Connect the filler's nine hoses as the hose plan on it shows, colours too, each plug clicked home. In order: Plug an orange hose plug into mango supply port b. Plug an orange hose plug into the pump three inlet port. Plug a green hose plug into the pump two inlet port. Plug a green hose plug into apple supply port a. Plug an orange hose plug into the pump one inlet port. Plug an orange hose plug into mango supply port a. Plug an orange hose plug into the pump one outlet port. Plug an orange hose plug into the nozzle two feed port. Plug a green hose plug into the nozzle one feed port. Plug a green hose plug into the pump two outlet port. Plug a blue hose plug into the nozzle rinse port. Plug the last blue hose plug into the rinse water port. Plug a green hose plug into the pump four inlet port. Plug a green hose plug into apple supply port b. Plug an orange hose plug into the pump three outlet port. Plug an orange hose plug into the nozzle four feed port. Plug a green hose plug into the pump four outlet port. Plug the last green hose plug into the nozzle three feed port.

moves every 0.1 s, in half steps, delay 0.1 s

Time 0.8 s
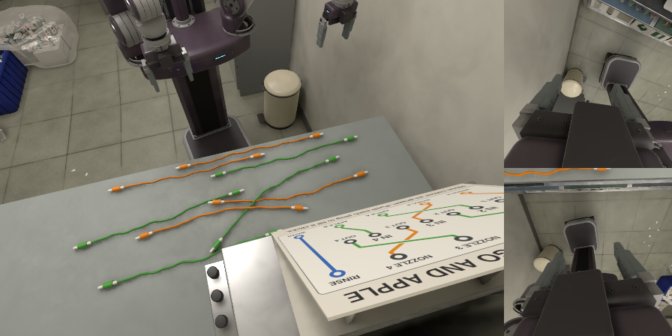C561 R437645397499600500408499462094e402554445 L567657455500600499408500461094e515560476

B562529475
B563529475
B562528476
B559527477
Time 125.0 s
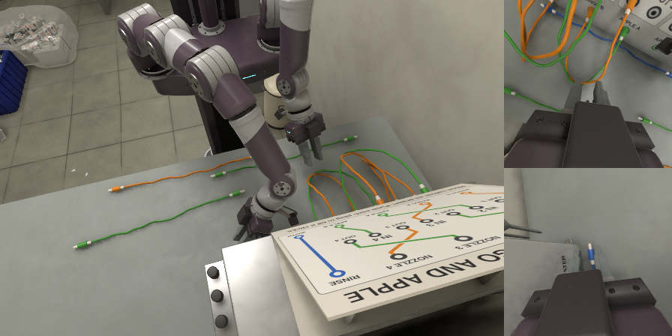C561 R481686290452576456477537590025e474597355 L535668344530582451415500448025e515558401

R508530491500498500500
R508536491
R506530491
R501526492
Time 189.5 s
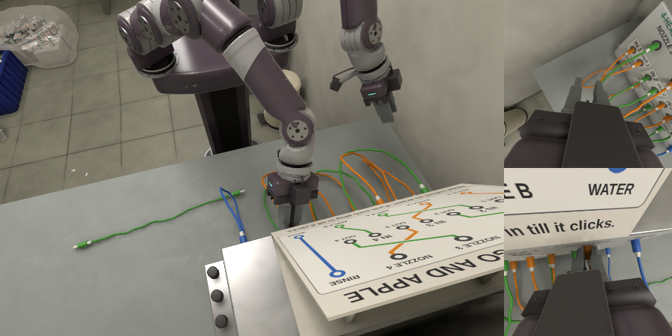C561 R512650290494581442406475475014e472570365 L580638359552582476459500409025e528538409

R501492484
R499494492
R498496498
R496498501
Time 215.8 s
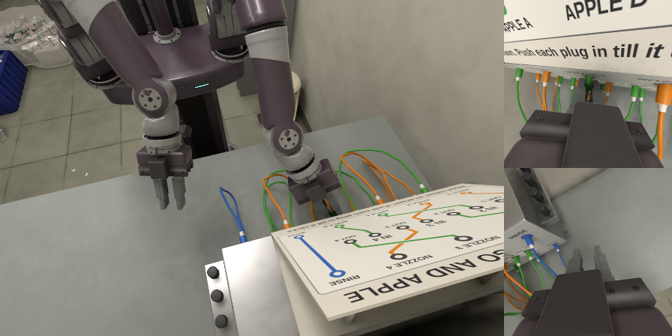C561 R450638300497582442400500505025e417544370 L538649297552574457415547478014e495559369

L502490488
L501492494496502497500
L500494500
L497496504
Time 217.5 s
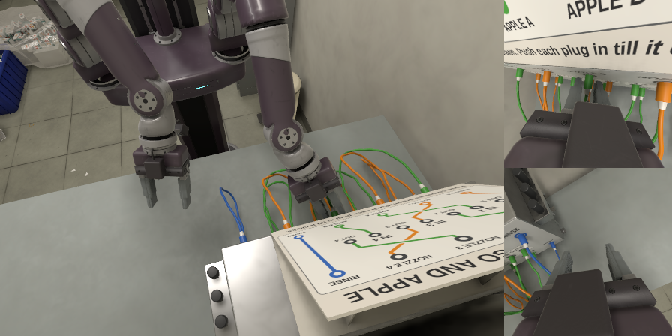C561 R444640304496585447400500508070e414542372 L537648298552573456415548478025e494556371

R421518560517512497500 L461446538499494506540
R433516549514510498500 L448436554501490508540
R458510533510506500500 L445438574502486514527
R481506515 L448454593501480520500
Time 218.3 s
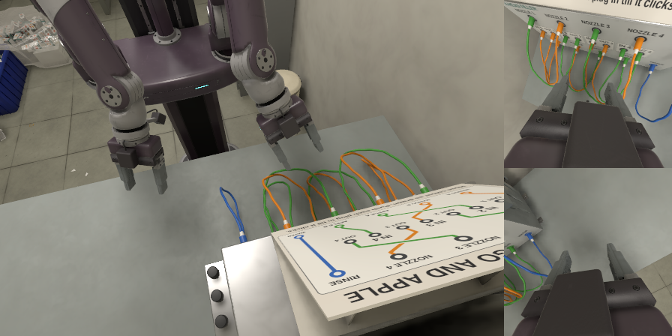C561 R430644314494590457401501515070e407539375 L519630330543584466413527459070e483535399

L478490549502488512500
L488496522
L497498508502498502500
hold
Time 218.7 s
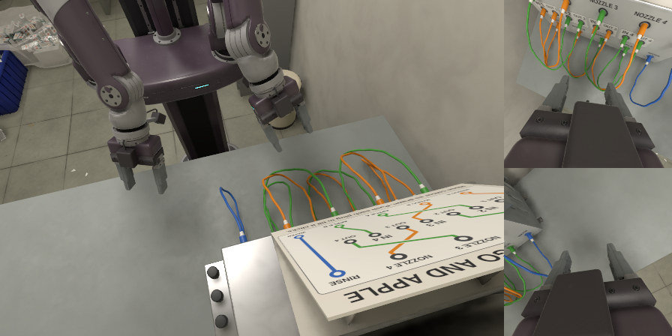C561 R430644314494590457401501515070e408539375 L516629336540586469414523454070e482533405

hold
hold
hold
hold
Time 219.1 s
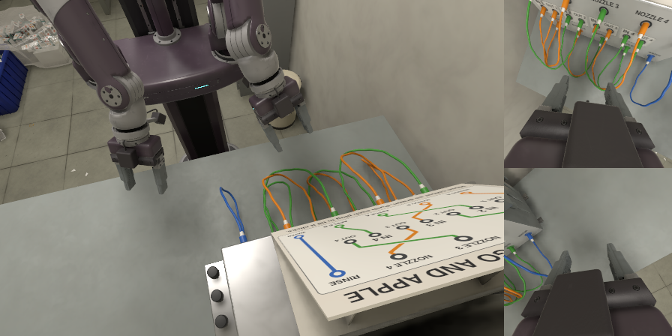C561 R430644314494590457401501515070e408539375 L516629336540586469414523454070e482533404

hold
L502498500
R500498502
R500498502
L497498504
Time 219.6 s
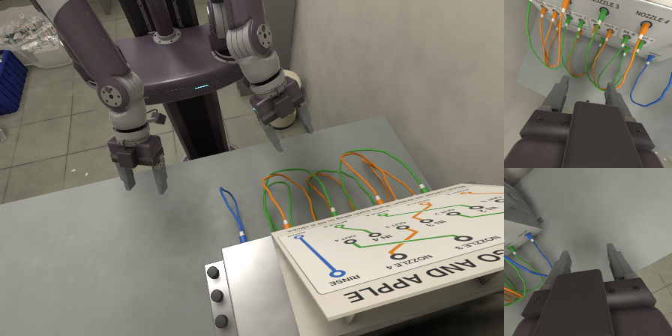C561 R430644314494590457401501515070e408539375 L516629336540587469414523454070e482533404

hold
hold
hold
hold
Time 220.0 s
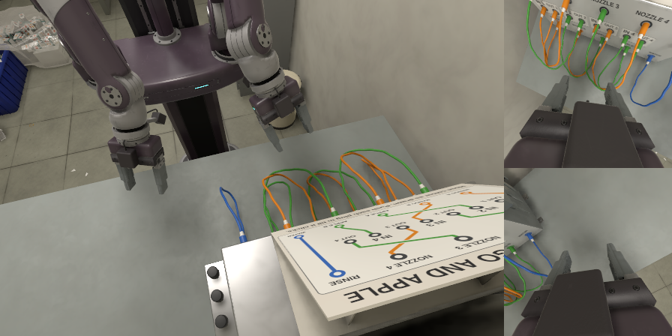C561 R430644314494590457401501515070e408539375 L516629336540587469414523454070e482533404

hold
hold
hold
hold
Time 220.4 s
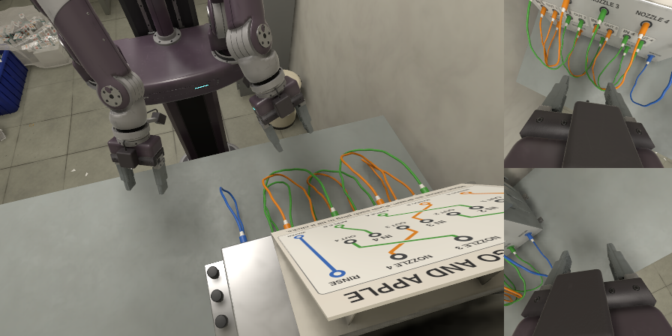C561 R430644314494590457401501515070e408539375 L516629336540587469414523454070e482533404

hold
hold
hold
hold
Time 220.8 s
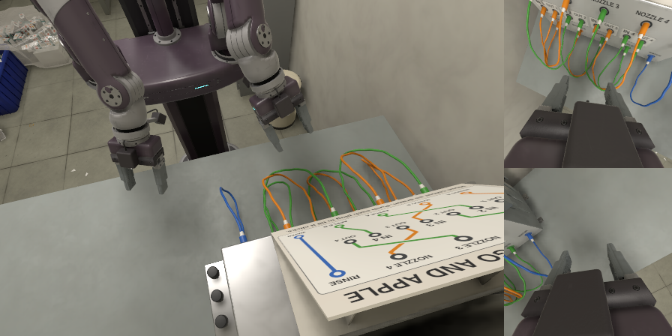C561 R430644314494590457401501515070e408539375 L516629336540587469414523454070e482533404

done
